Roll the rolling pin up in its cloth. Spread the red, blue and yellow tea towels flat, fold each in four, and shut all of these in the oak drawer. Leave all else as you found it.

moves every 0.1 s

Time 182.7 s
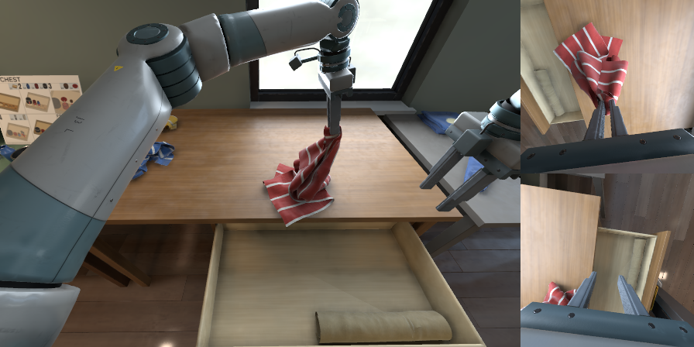C545 R596587316498600500499500400050e659535260 L554579373527596500501500600012e459525336 E500545

R501516485 L531527503501500493500
R500515489 L525533502501500495500
R499513492 L520537501
R498511493 L515539501500500497500
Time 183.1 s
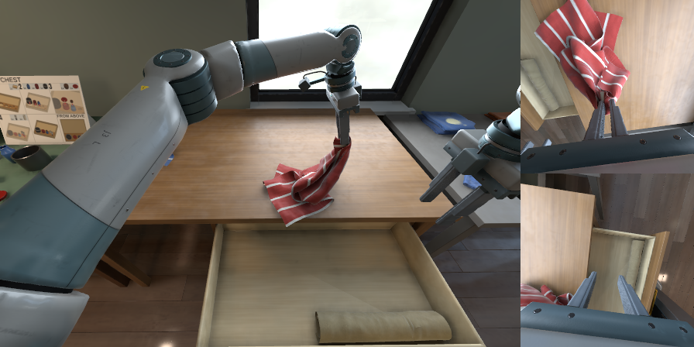C545 R596593312499600500499500400050e660538257 L564590374533594500501500600012e465533337 E500545

R497510494 L511540501500500497500
R497509496 L509539500e508526501
R497508497 L507538499500500498500e505523500
R497507498 L504533499
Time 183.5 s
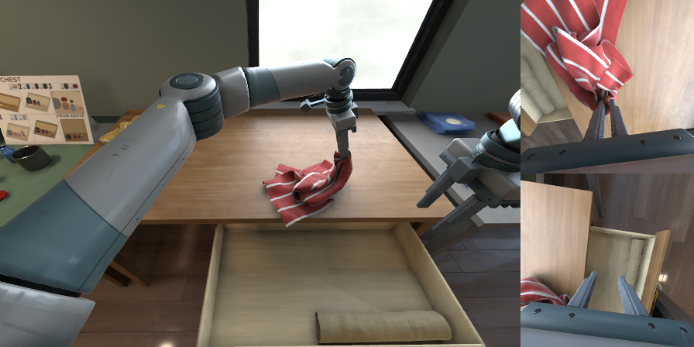C545 R596597310500600500499500400050e660540257 L568604374536593500501500600012e467542338 E500545

R497505498 L502529499
R497503498 L500522499501500499500
R498502499 L499516499
L499508499
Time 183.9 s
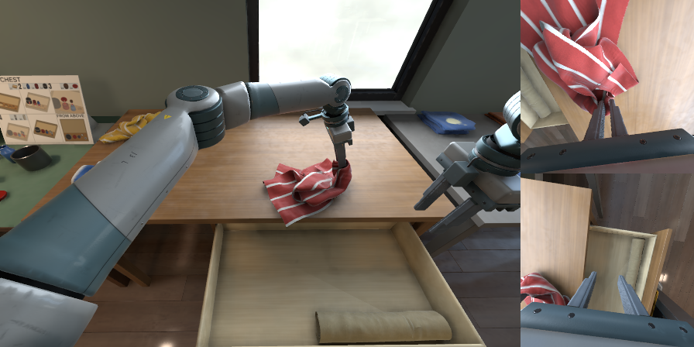C545 R595599310499600500499500400050e660540257 L569613374537593500501500600012e466548338 E500545

R499500499 L499503499500500499500
hold
L499499499
hold
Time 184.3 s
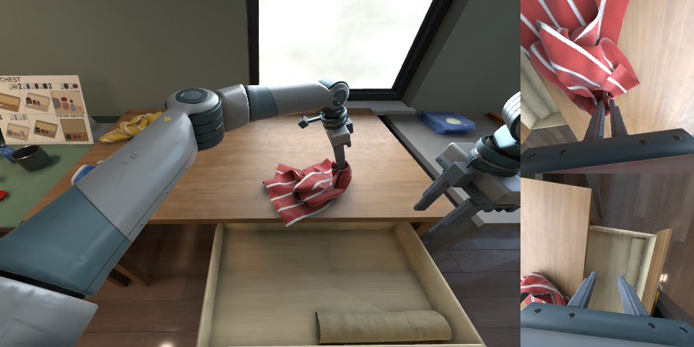C545 R595599310499600500499500400050e660540257 L569614374537593500501500600012e466548338 E500545

hold
L499499499500500500538
hold
hold
hold
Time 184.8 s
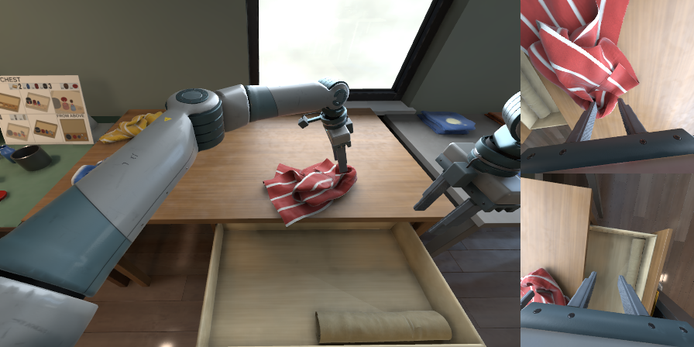C545 R595599310499600500499500400050e660540257 L569614374537593500501500600050e466549338 E500545

hold
hold
L499491499500500501500
L498482499
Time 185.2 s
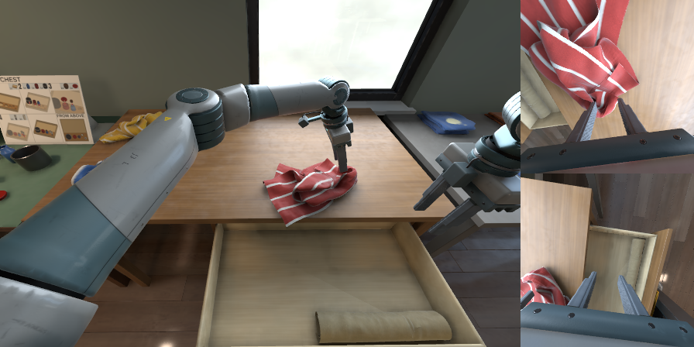C545 R595599310499600500499500400050e660540257 L569613374537593500501500600050e466548338 E500545

L498469499500500503500
L495462499500500504500
L489461502500502507500e513472492
Re499495500 L480466505501504509500
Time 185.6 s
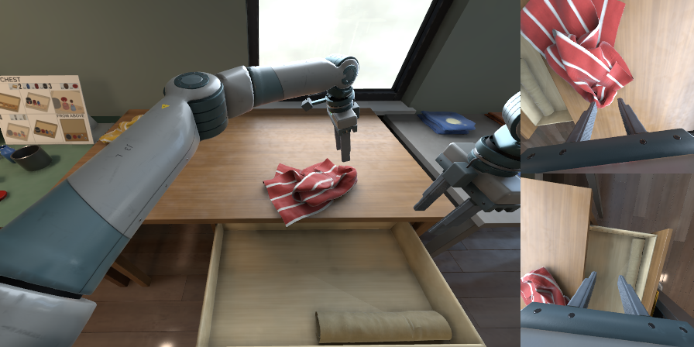C545 R595599310499600500499500400050e660540257 L567601375531595499502500600050e469541337 E500545

L468477510501505510500
L458487514501506510500
L450494517500506509500
L448497517500506508500
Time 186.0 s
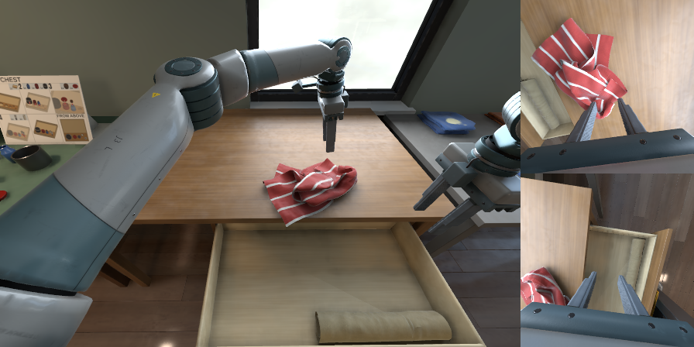C545 R595599310499600500499500400050e660539257 L553597380520598499509500600050e467535337 E500545

L448498516500506507500
L449498515501507507500e478495504
L448499514501508508500
L447502513502509509500
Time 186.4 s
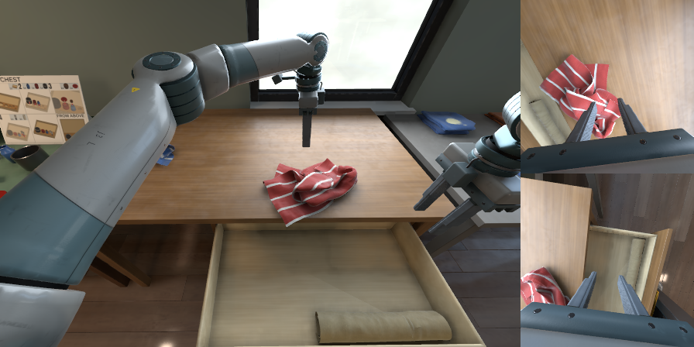C545 R595599310499600500499500400050e660539256 L535597386512599498518500598050e458534339 E500545

L450508510502510509500
L454513508502510509500
L462515506501509507500
L472513503501507506500e492503502
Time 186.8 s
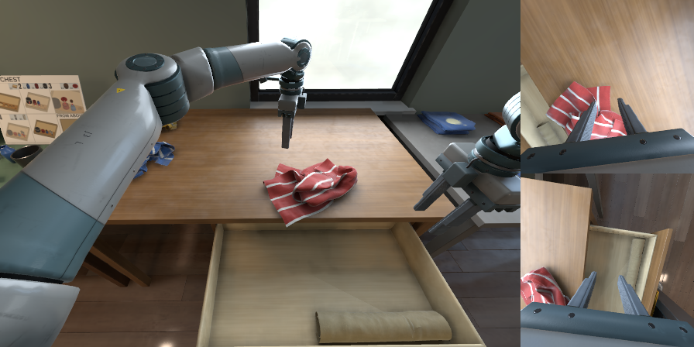C545 R595599310499600500499500400050e661539256 L521601390502600500529500596050e450535340 E500545

L482508502
hold
hold
hold
R491499500500499500500 L499499498500500500497
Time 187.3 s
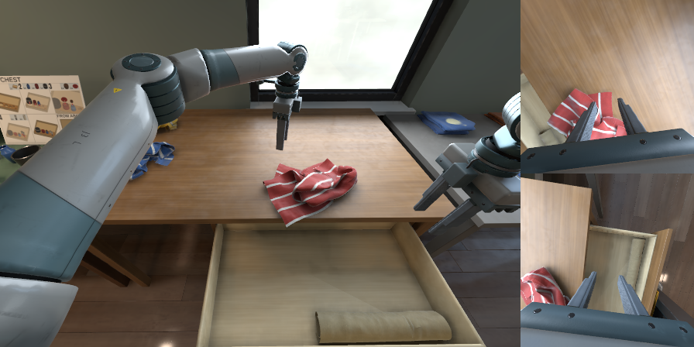C545 R595599310499600500499500400050e661539256 L518603390500600500531500595050e448535340 E500545

R481499502500498500500 L499499498500501500500
R468499504500496499500 L499500497
R458499506500495499500 L499501497
R450500508500494500500 L500502497
